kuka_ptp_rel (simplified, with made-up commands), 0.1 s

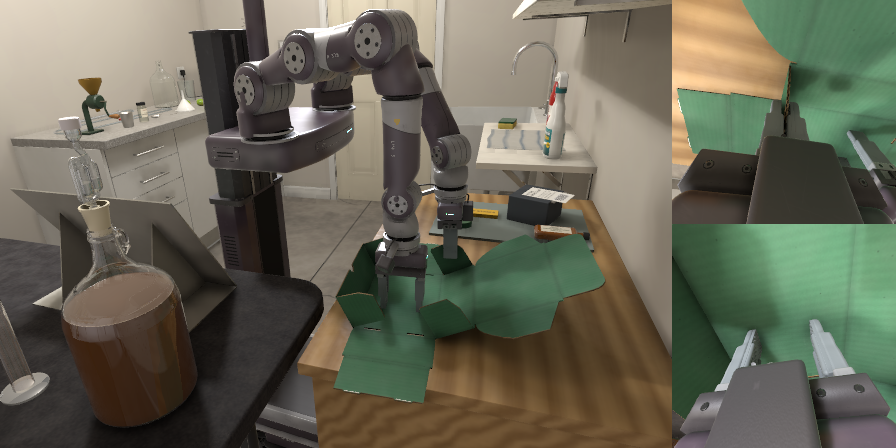R joints 18 68 2 110 -19 0 -95, 391 -296 15, 0 0 -100, 99 11 0, 60. L joints -41 74 1 65 -3 38 49, 464 -145 67, 5 0 -100, 10 -99 0, 8. Torso joints 783. Base. Camera 578 -1034 519, -37 84 -40, 92 38 -5

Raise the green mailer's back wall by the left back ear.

R: GRIP(60.2)
L: PTP_REL {A1 -0.70, A2 -1.16, A3 0.82, A4 1.81, A5 -0.13, A6 -1.44, A7 0.85}
L: GRIP(8.0)
